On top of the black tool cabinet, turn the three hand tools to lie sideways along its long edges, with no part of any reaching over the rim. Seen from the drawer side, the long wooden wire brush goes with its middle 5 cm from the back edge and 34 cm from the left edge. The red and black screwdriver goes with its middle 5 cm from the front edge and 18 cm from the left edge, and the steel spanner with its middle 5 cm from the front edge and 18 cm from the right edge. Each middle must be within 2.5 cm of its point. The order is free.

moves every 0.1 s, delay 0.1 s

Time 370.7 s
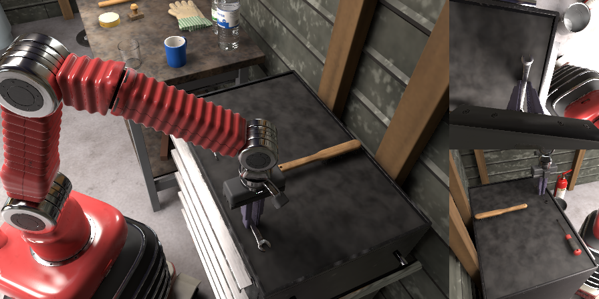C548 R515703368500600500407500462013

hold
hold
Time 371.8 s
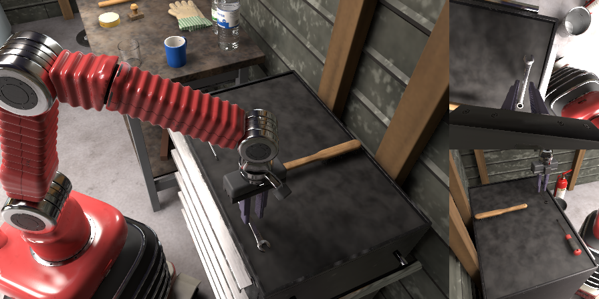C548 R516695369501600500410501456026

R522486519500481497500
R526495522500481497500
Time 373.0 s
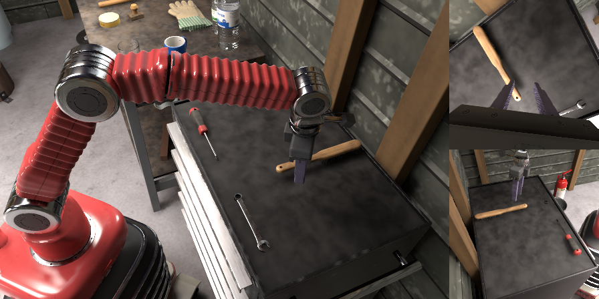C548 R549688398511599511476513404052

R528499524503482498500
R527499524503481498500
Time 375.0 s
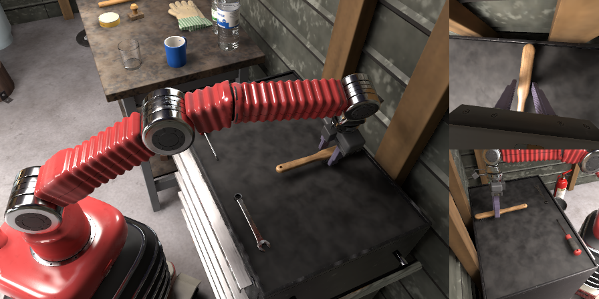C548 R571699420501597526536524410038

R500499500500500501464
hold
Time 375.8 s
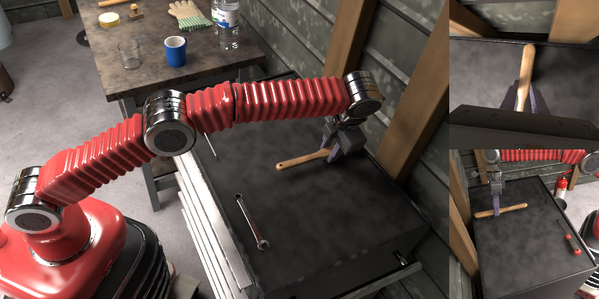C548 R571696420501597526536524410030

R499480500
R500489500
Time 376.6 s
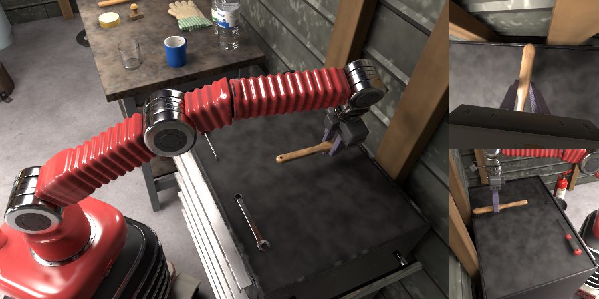C548 R571690420502597526531524408030

R501498501500518500500
R503498502500519500500
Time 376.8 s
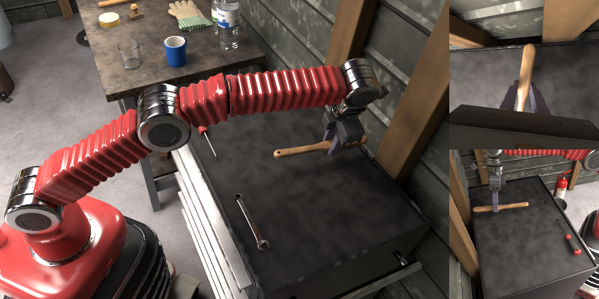C548 R571690420505597525519524405030

R505498504500519500500
R506499506500520500500
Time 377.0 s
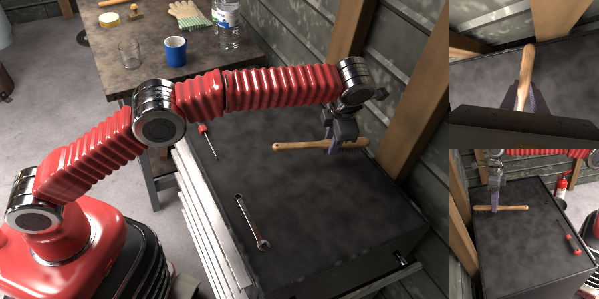C548 R572690421509597524505524403030

R507499506500520500500
R507498507500519499500
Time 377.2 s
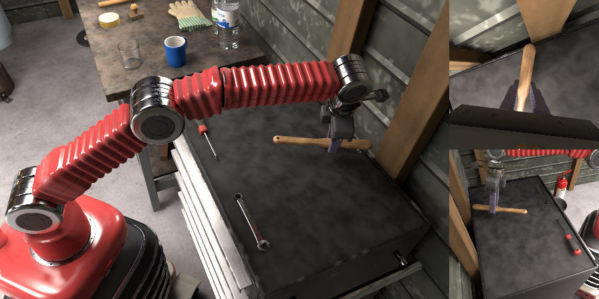C548 R573690422513597522490524403030

R507498507500519499500
R507497507500519500500
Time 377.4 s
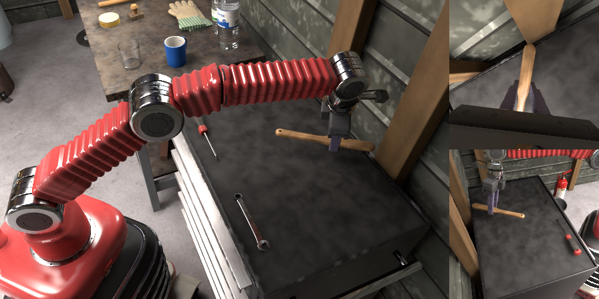C548 R574690424516597520476524406030

R508499506500519500500
R507499507500519500500
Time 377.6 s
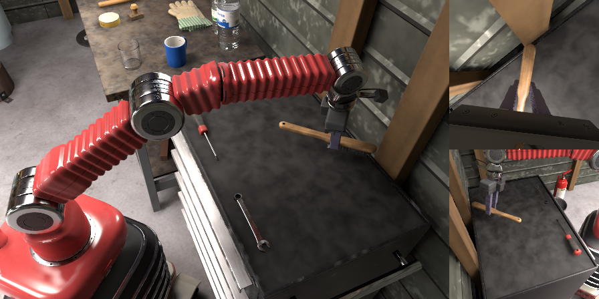C548 R576690425518597517463523410030

R507498507500519500500
R507499506500519500500
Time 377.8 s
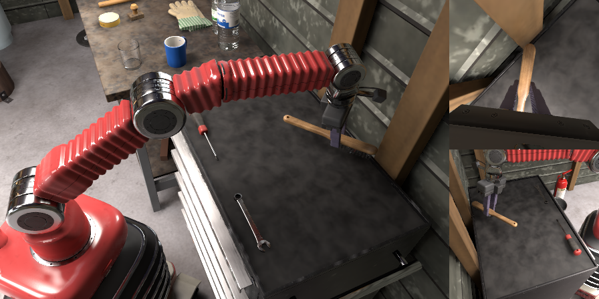C548 R578690427521597514450523417030

R507499507500519499500
R507499507500519499500
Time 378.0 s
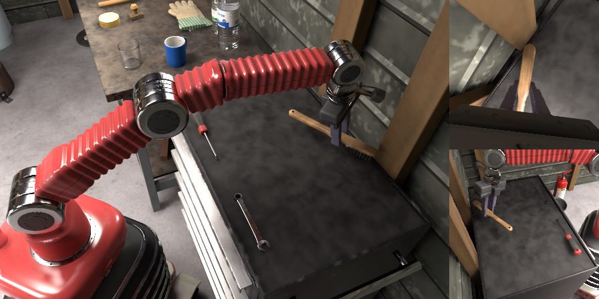C548 R579690428523597511438523425030

R508500507500520500500
R507505507500520500500
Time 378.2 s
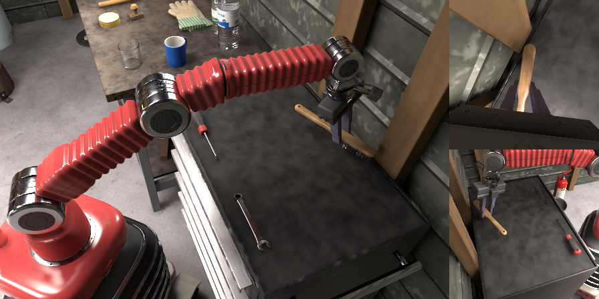C548 R581690430524597507428523435030

R507509507500519500500
R506511504500517500500
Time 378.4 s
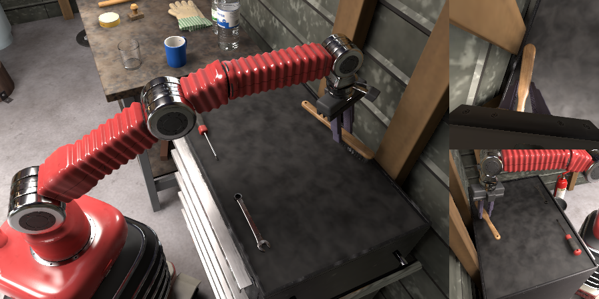C548 R582692431525597503419523446030

R504513503500515500500
R502510502500510499500
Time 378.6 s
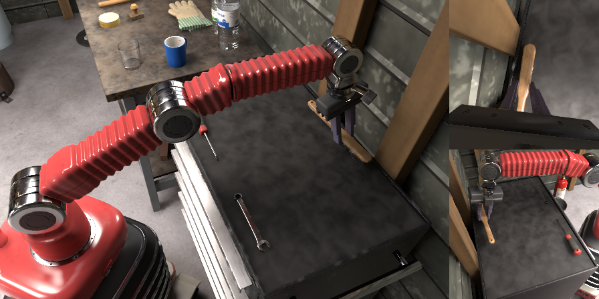C548 R584695432525597500413523457030

R501508501
R500505500
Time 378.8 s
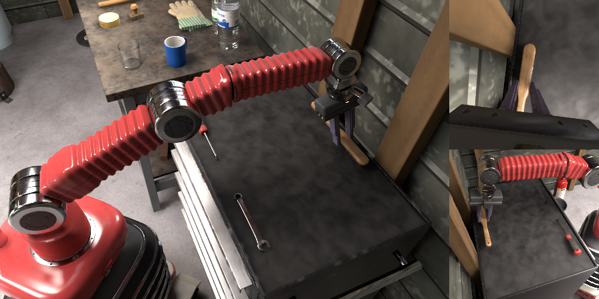C548 R584697433526597498410523463030

R500503500501500501516
hold
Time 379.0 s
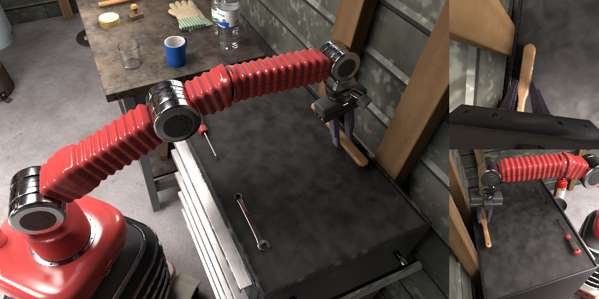C548 R584699433526597499410523463030

R500500499500500500500
hold
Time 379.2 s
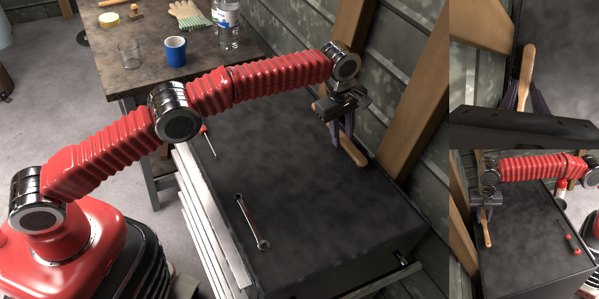C548 R584699433525597499410523463037

hold
hold
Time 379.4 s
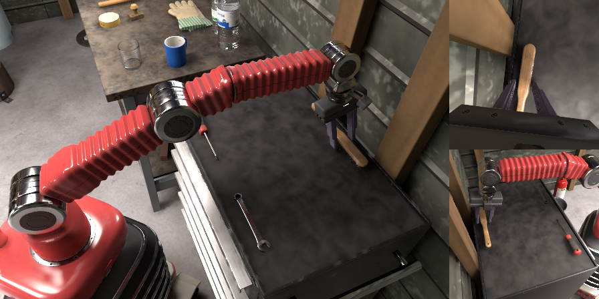C548 R584699433525597499410523463046

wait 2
R498491500
R495482500
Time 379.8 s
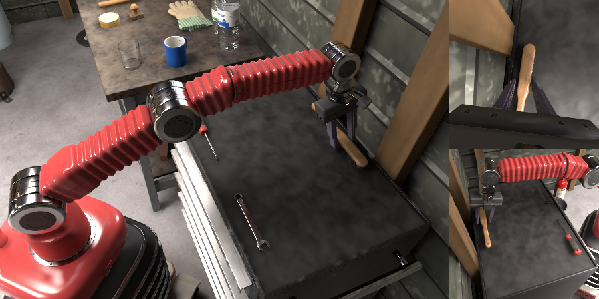C548 R584699433525597499410523463046

R490469499
R485460498500500500524
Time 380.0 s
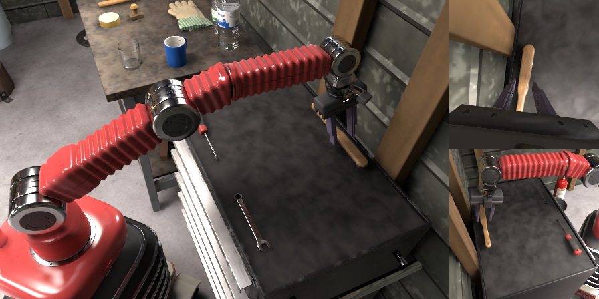C548 R583694433525597499410523463046

R477455496
R471457493
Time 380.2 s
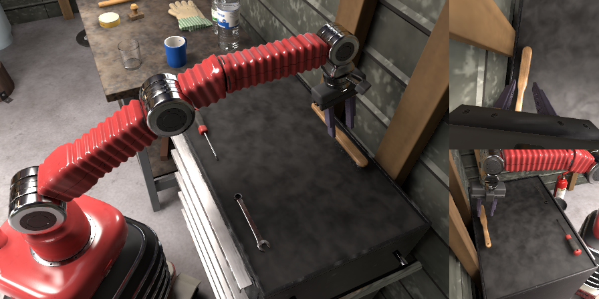C548 R579685432526597499410523463046

R473465493
R481478495
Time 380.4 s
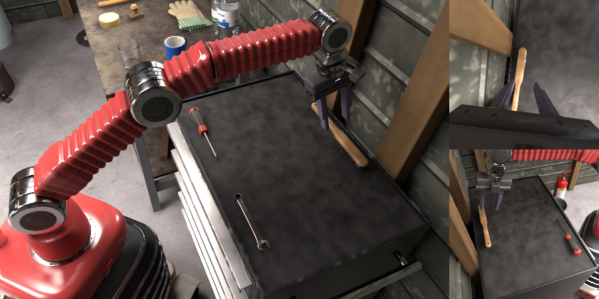C548 R573676431526597499410524463057

R490489497
hold
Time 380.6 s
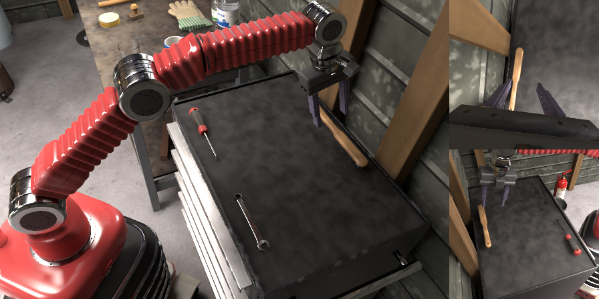C548 R569672430526597499410524463070

hold
hold
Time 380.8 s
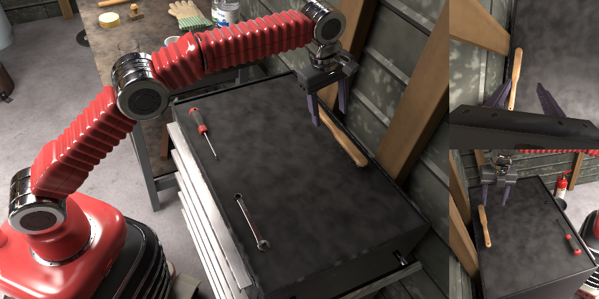C548 R569672430525597499410523463070

hold
hold
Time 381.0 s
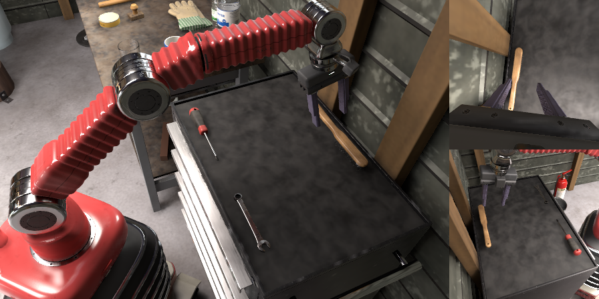C548 R569672430525597499410523463070

hold
hold
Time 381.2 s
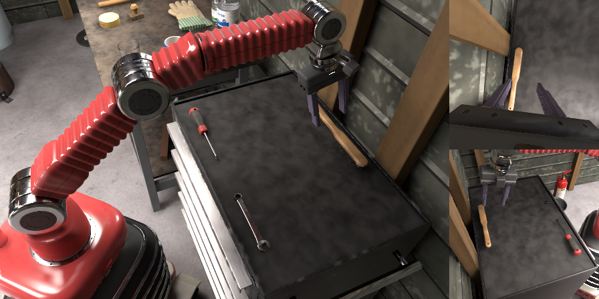C548 R569672430525597499410523463070

hold
hold
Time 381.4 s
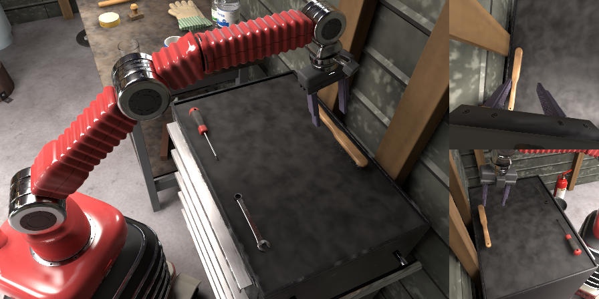C548 R569672430525597499410523463070

hold
hold
